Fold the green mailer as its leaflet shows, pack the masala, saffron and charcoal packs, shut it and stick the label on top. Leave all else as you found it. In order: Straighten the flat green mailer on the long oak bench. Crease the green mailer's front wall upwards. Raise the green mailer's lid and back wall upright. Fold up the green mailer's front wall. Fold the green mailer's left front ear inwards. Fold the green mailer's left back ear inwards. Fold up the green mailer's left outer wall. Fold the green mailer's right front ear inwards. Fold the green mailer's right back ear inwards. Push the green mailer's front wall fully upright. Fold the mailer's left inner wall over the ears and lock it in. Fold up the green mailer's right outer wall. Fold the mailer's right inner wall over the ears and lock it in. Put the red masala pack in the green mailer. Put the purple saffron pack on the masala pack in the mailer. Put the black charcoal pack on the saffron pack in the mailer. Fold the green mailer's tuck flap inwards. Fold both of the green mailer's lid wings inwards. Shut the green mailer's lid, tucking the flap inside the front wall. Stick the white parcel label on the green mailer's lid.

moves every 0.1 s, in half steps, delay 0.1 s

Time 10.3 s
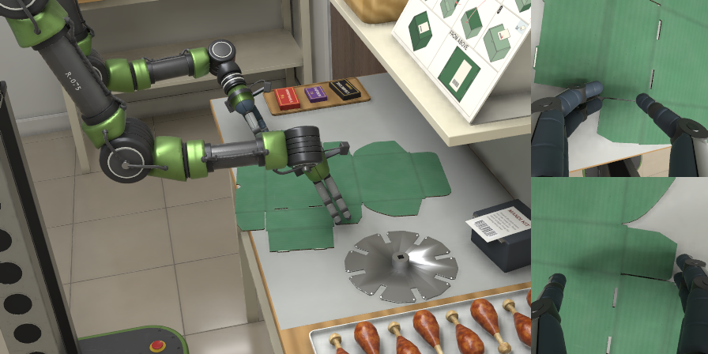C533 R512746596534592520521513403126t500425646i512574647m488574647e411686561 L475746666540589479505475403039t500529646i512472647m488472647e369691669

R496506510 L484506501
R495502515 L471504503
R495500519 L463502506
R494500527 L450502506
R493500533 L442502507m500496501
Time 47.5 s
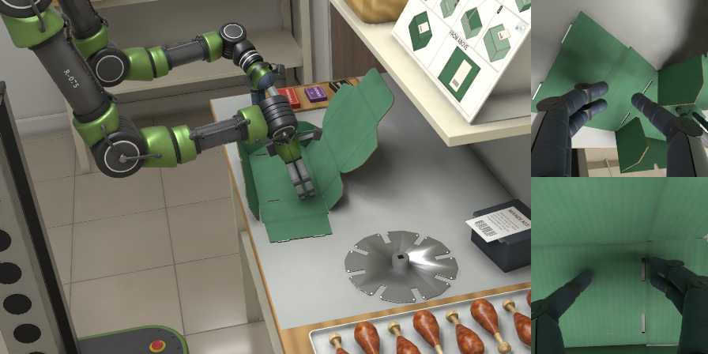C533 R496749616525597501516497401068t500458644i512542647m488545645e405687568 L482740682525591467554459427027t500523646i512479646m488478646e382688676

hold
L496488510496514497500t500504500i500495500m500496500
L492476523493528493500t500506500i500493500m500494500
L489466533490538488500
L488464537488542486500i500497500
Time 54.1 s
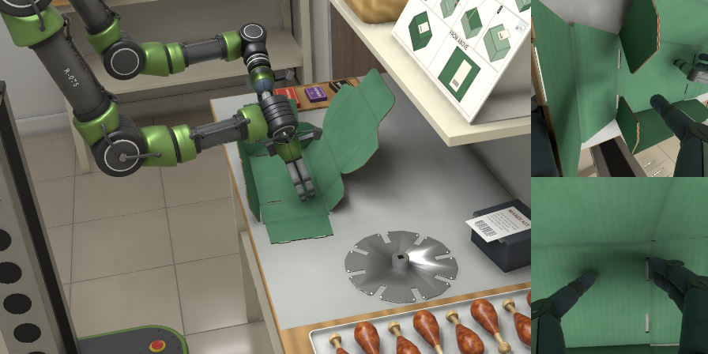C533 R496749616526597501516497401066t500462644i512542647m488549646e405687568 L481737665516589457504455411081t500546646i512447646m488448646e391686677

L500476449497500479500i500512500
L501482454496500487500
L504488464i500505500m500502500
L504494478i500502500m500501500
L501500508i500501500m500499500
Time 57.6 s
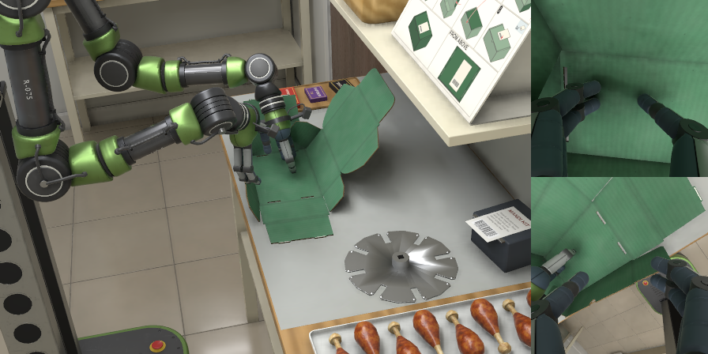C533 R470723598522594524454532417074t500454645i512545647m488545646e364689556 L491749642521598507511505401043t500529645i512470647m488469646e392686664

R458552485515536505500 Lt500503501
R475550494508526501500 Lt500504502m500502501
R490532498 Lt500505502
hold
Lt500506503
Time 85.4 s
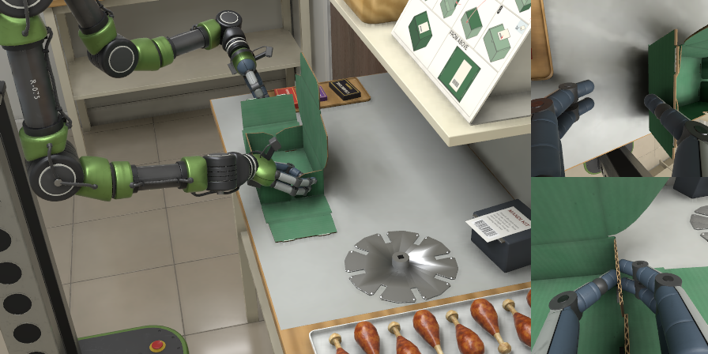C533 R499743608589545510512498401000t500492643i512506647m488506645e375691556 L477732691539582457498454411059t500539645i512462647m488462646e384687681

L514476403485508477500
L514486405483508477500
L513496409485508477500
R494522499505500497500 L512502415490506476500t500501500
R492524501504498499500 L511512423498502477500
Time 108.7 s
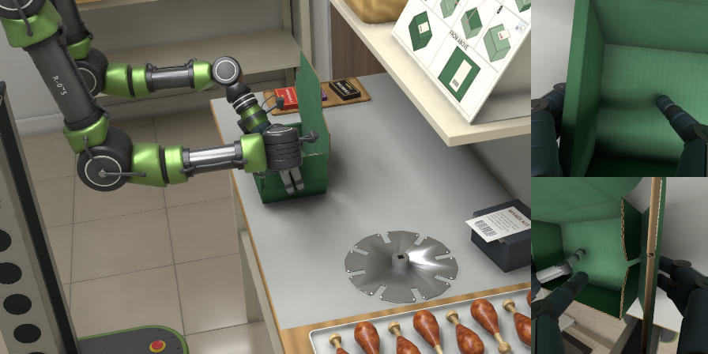C533 R489733606513586550525546415078t500454646i512549646m488549647e400689559 L483749655542590512519504402079t500553645i512457647m488456646e371690667

R516446399487504490500i500498500m500497500
R512424413480506487500i500497501
R509416435472508483500i500497500
R505422454469510481500
R504446474476508486500
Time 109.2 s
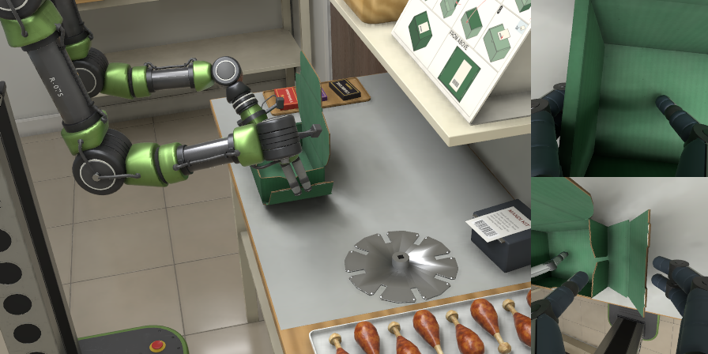C533 R492721587522590539526533409076t500453646i512547647m488546647e400689557 L483749655542590512519504402079t500553645i512457647m488455646e371690667

hold
R501492496
hold
hold
R509518467506500501500t500504500i500495500m500496500
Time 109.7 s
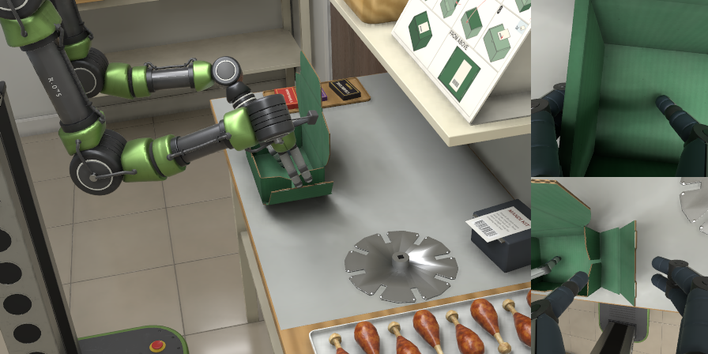C533 R493716584527591531524524406075t500453646i512546646m488546647e398689557 L483749655542590512519504402079t500553645i512457647m488455646e371690667

R519536434510500502500t500505500
R527552411516500503500t500505500i500495500m500496500
R527562409516500503500t500505500i500495500m500495500
R523574421515498505500m500495500
R514588441515496507500t500507499i500495500m500495499
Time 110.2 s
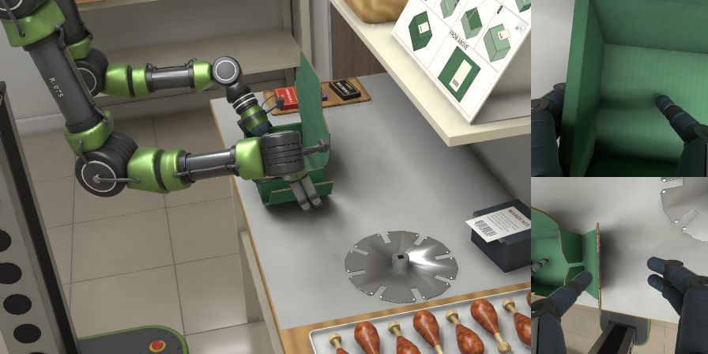C533 R497725570526589539524533409064t500460646i512540646m488541647e402688554 L483749655542590512519504402079t500553645i512457647m488455646e371690667

R505594483515496507500t500501500i500499500m500498500
R496584522514496502500
R488530549510496500500
R482472562508496499500
R480442574511496496500
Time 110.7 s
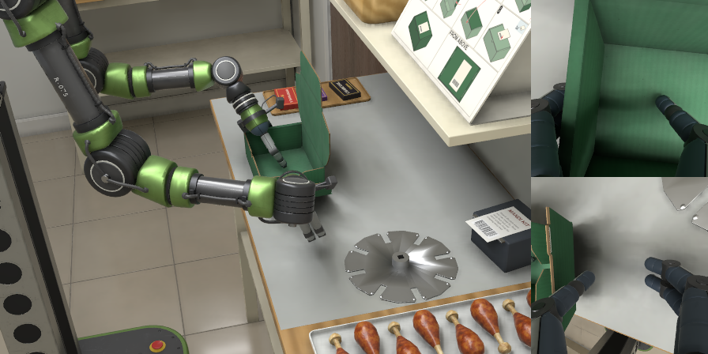C533 R497739571522585548526543413059t500462646i512538646m488538647e408686551 L483749655542590512519504402079t500553645i512457647m488455646e371690667

R478444586514496490500
R481458594519494485500
R480470596521494481500t500499500
R483480594523492482500
R483490592523490483500
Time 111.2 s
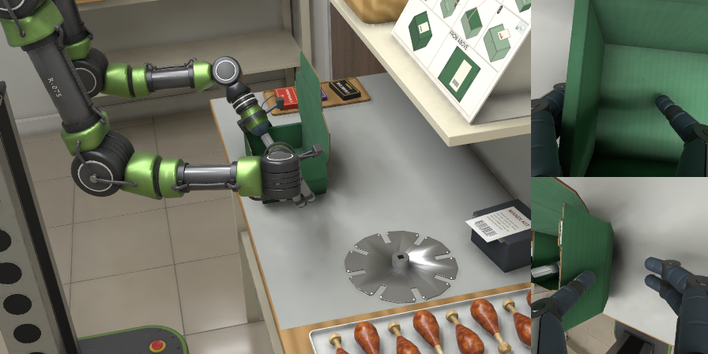C533 R493729589527576558533550420059t500462646i512538646m488538647e400689555 L483749655542590512519504402079t500553645i512457647m488455646e371690667

R484498587519492483500
R485506581513494480500
R484518572504502478500t500498500
R482528562493508479500
R480538547481516481500
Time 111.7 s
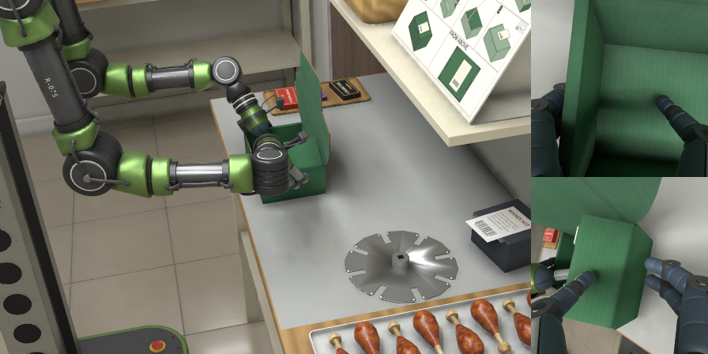C533 R490730607535566566543551426059t500461645i512538646m488538647e394690558 L483749655542590512519504402079t500553645i512457647m488455646e371690667

R480540533472520483500
R487532518478516488500
hold
hold
hold
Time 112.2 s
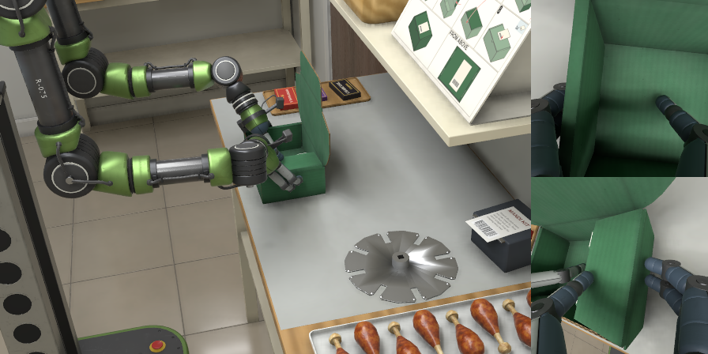C533 R488736612547570553539537416061t500460645i512538646m488538647e384691559 L483749655542590512519504402079t500553645i512457647m488455646e371690667

hold
R498504502493504495500t500504500i500496500m500496500
R495508503486508490500t500512500i500488500m500488500
R491510503482510487500m500488500
R491512503480512487500t500508500i500488500m500492500
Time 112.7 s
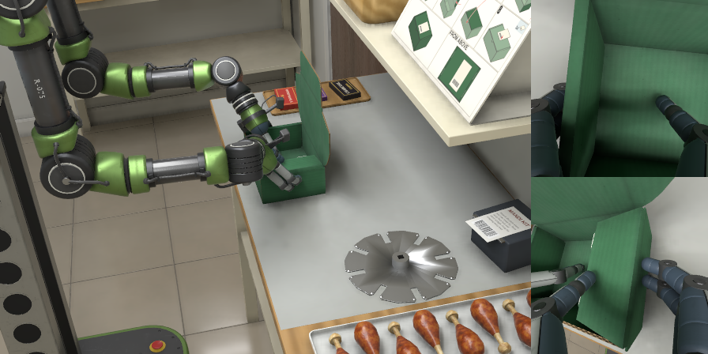C533 R488737612551571548538532413050t500465646i512532647m488533647e382691559 L483749655542590512519504402079t500553645i512457647m488455646e371690667

R489520502476516488500t500503499i500497499m500496499
R488528502469522491500
R486530502468526495500
R488528500468528495500t500505499i500494499m500494499
R492524497474524496500
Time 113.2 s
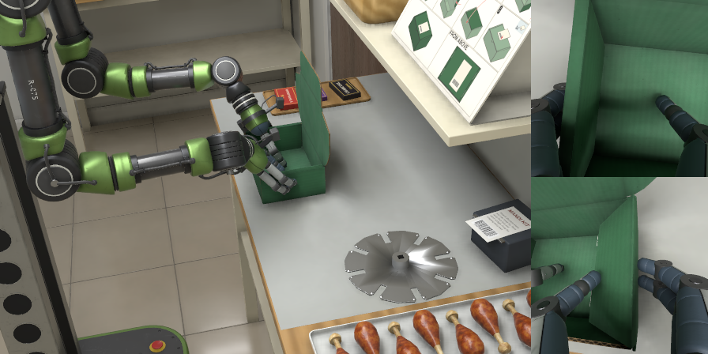C533 R486741612562575525526511404042t500469645i512529646m488529646e375691557 L483749655542590512519504402079t500553645i512457647m488455646e371690667

R497520495483518495500t500505500m500495499
R499518494490510496500t500505500i500495500m500495499
R499516492t500505499i500495499m500494499
R499512492t500506499i500494499m500494499
R501508492t500507499i500494499m500494499
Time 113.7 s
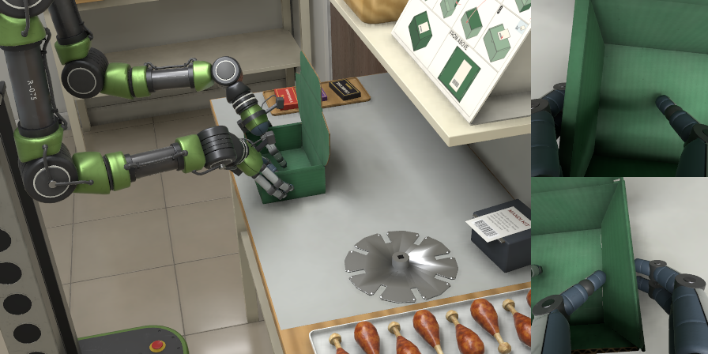C533 R485745610566575511517500401027t500477644i512521645m488521645e372690555 L483749655542590512519504402079t500553645i512457647m488455646e371690667

R501504492t500507498i500494499m500494499
R501502492t500508498i500494499m500494499
R502502490t500510497i500494499m500494499
R502502488t500511497
R502502488t500512497i500495499m500495499
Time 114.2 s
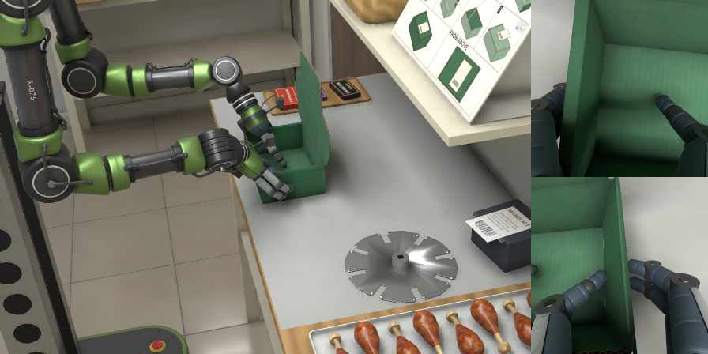C533 R485746609565575511517500401021t500478644i512516645m488516645e372690555 L483749655542590512519504402080t500553645i512457647m488455646e371690667

R502500488t500514496i500495499m500495499
Rt500516495
Rt500517494i500495499m500496499
Rt500518493m500496499
Rt500518493i500495498m500496499
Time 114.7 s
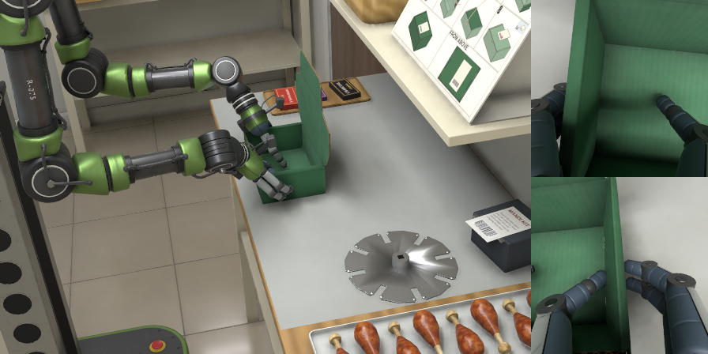C533 R485746608565575511517500401018t500478645i512513644m488513644e372690555 L483749655542590512519504402079t500553645i512457647m488456646e371690667

Rt500519493i500495498m500496499
Rt500520492i500493497m500494498
Rt500521492
Rt500522491i500492497m500493498
R501498494500500500500t500522491i500491497m500493498
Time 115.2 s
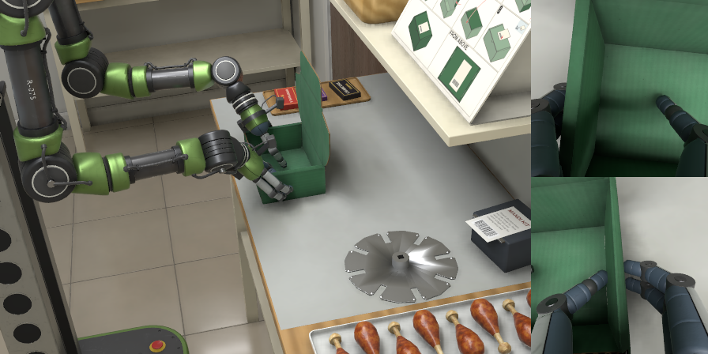C533 R486746608565575511517500401015t500480644i512512644m488512644e372690555 L483749655542590512519504402079t500553645i512457647m488456646e371690667

Rt500522491i500490497m500492498
Rt500523490i500490496m500492497
Ri500490496m500491497
Rt500524489i500489495
Rt500525488i500488495m500490496
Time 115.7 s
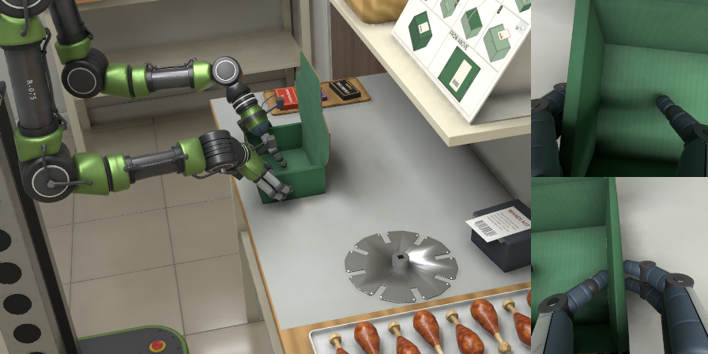C533 R486746608565575511517500401013t500481644i512511644m488511644e372690555 L483749655542590512519504402079t500553645i512457647m488456646e371690667

Rt500526488i500487495
Rt500526487m500489496
Rt500527487i500486494m500488496
Rt500527486
hold
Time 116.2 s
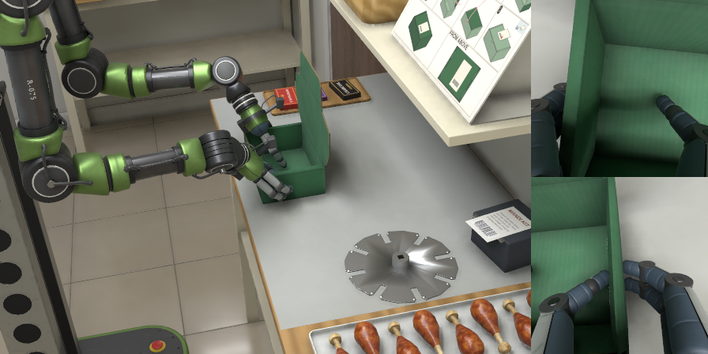C533 R486746608565575511517500401011t500482644i512510644m488510644e372690555 L483749655542590512519504402079t500553645i512457647m488456646e371690667

hold
L494498509
L495472517
L497434516508498503500t500490500i500502500m500503500
Ri500485493 L499398508t500492500i500504500m500505500
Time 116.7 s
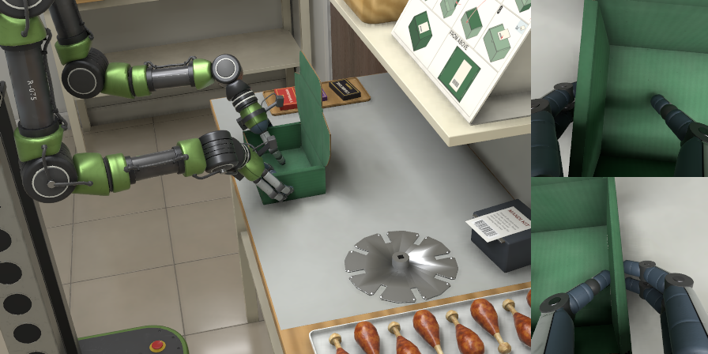C533 R486746607565575511517500401011t500484644i512511644m488511645e372690555 L483745657540590514519507402069t500544646i512458647m488458646e370691667

L498382498500500500500t500500499i500499500m500499500
L499396496498500500500t500502500
L501434496i500498500
L500472498
hold
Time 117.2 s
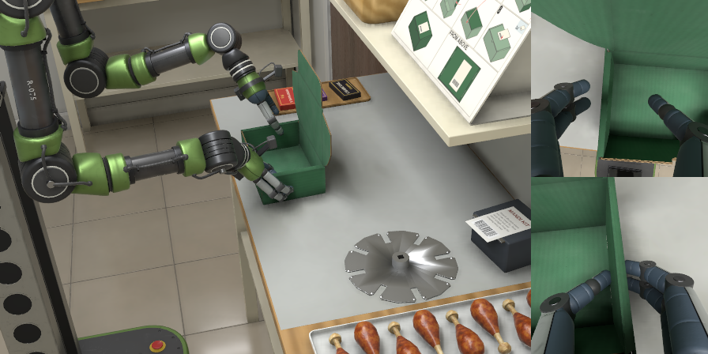C533 R486746607565575511517500401010t500484644i512511644m488511645e372690555 L483727657540590514519506402069t500544645i512457647m488458646e372690667

hold
R498496502 L498490500
R498494502500500498500 L499480494496500497500
R498494502 L506466475485500493500
Rt500524487i500483492 L516460454471500491500
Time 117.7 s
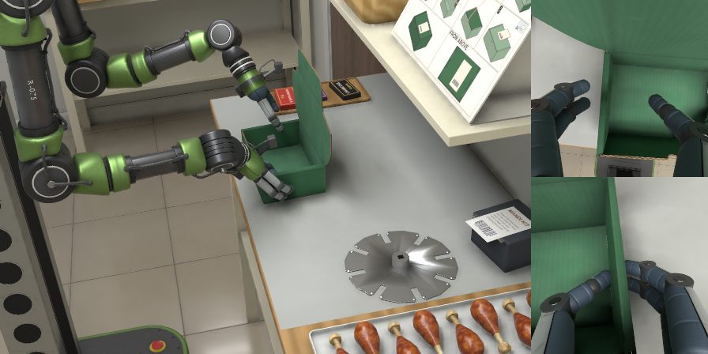C533 R486746607565575511517500401010t500484644i512511644m488511645e372690555 L483725656541590513519505402069t500544645i512457647m488457646e372690667

L522462439461500488500
L525470433458500487500
L525476431456500487500
L526480429454500484500
L526480429454500484500
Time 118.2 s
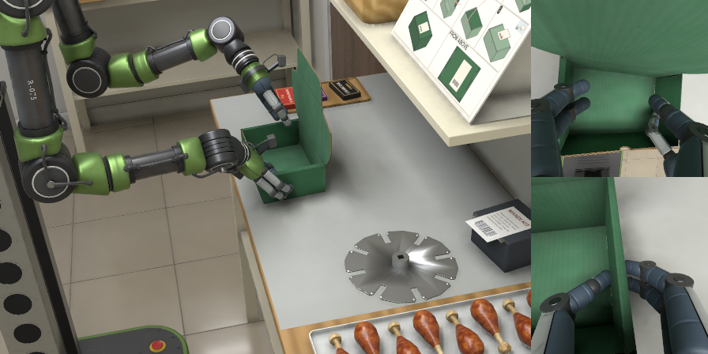C533 R486745608566575511517499401010t500484643i512511644m488511645e372690555 L489718641549586485518472406069t500544645i512457647m488457646e373690667

L526480429456498485500
L525480431456500487500
L525482431456500487500
L527482432454500484500
L528484428456498485500
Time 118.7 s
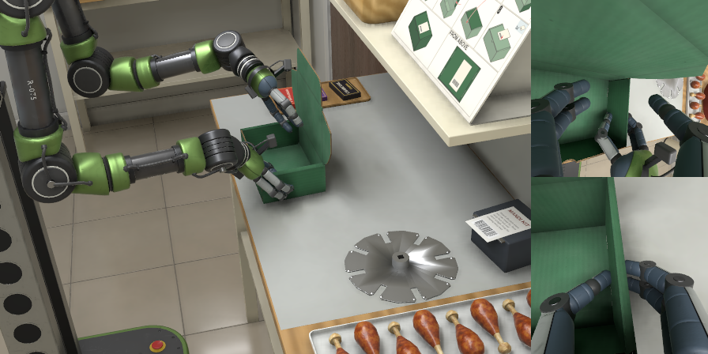C533 R486745608566575511517499401010t500484643i512511644m488511645e372690555 L495714627557573461515445418069t500544645i512457647m488457646e374690667

L527490419458498485500
L526502413461500488500
L520530412471500491500
L515552421
L507558446
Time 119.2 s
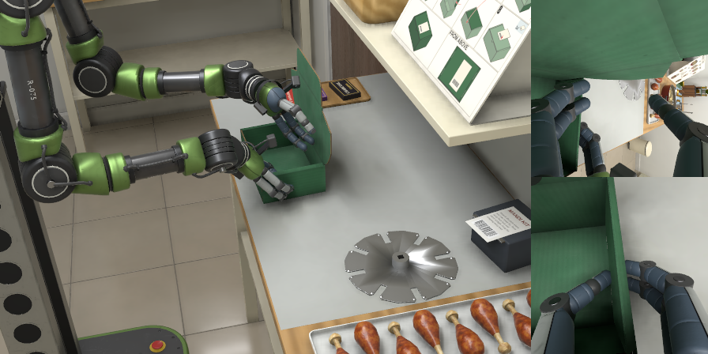C533 R486745608566575511517499401010t500484643i512511644m488511645e372690555 L501717607563554444509423437069t500544645i512457647m488457646e380689664

L503544472
L499532492
L498522500
Rt500522490i500484492m500489496 L495520503
Rt500517493i500487494m500493498 L497520506
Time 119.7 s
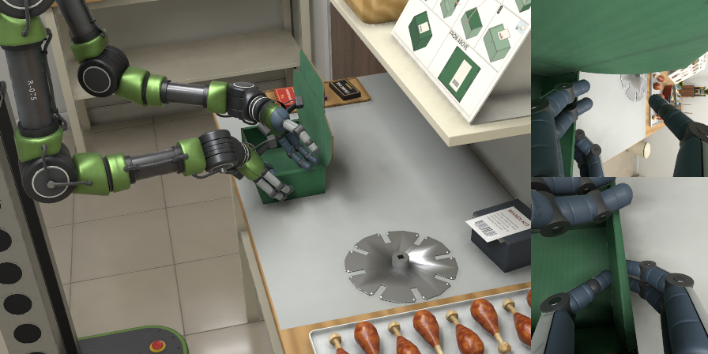C533 R486746607565575511517500401010t500485643i512512644m488511645e372690555 L502723604563553443509423437067t500544645i512457647m488463646e382689663

Rt500519491i500484492m500490496 L497522506m500493501
Rt500522489i500482491m500487495 L497524506m500489501
R500496502500500498500t500523488i500481490m500486494 L497524506m500484502
Rt500523488i500479490m500485494 L497524506i500498500m500480502
R500494502 L497524506i500497500m500476502
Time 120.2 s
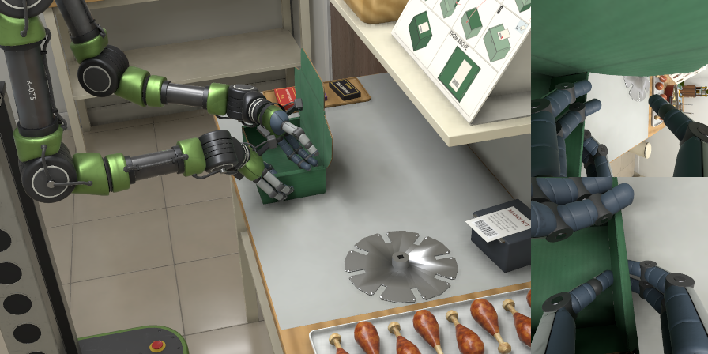C533 R486746608565575511516500401007t500487643i512512644m488511645e372690555 L502725605563553444509423437061t500544645i512460647m488472645e383689663

L497526504i500496500m500472501
L499528504i500495500m500468501
Rt500519490i500479489 L499528504i500494500m500464500
Rt500518491i500478489m500485494 L499528504i500493500m500460500
Li500492500m500457499
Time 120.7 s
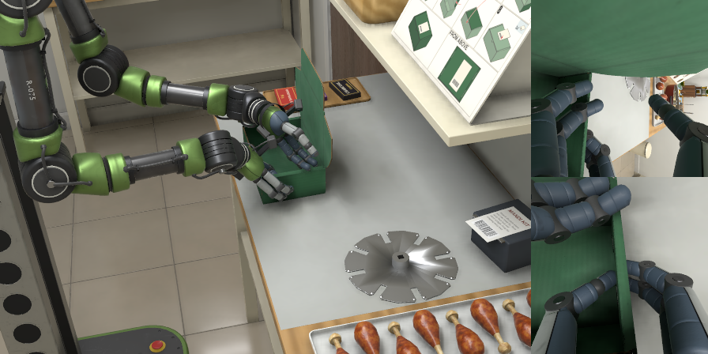C533 R486746607566575511516500401003t500490642i512510644m488510645e372690555 L501726606563553444509423437060t500544645i512461646m488474645e383688664

Lm500454498
Lm500451496
Li500501500m500447495
Rt500517491i500479489m500487494 Li500503500m500445494
Lm500444493
